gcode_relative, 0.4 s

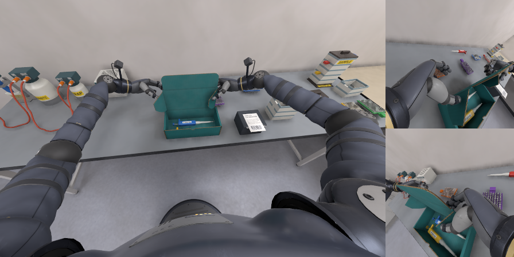R 608 -187 174, -23 86 -46, 97 18 -15, 36, tips 14 7 124, 25 58 126, 6 60 125, -10 40 66, -22 39 60. L 665 53 169, -37 -81 -46, -93 34 15, 72, tips 17 -4 125, 23 -91 125, 6 -91 126, -9 -40 66, -21 -39 59. Base. Camera 123 -14 584, 58 -10 -81, -18 -98 0

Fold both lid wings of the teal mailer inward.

T1 G91 G1 X2.2 Y-2.1 Z-0.5 A0.0 B0.0 C0.0 S0.0
T1 M100 (thumb) 1.0 23.0 -4.2
T1 M100 (index) -2.7 -9.9 -4.1
T1 M100 (middle) -0.4 -13.8 -5.5
T1 M100 (ring) 0.0 0.2 -3.7
T1 M100 (little) 1.1 -0.2 -3.3
T2 G91 G1 X-11.1 Y25.5 Z0.2 A0.0 B0.0 C0.0 S72.8
T2 M100 (thumb) -1.2 0.8 -1.1
